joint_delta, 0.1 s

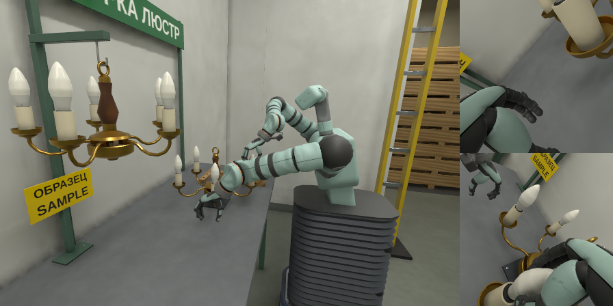R joints 143 18 -88 93 111 -79 111, 402 200 216, -1 0 -100, 92 39 -1, 28, tips 13 18 104, 20 58 105, 5 59 105. L joints 49 113 -53 108 104 -38 30, 498 483 86, 0 -1 -100, -100 0 0, 45, tips 12 -10 104, 20 -68 105, 6 -68 105. Torso joints 154. Base. Camera 248 1170 498, 25 -94 -24, -97 -26 2

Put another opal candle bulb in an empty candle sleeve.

R574444446440611429662501t500499500i500502500m500501500 L500499501500499498502501t500499500i500500500m500500500 B500500500
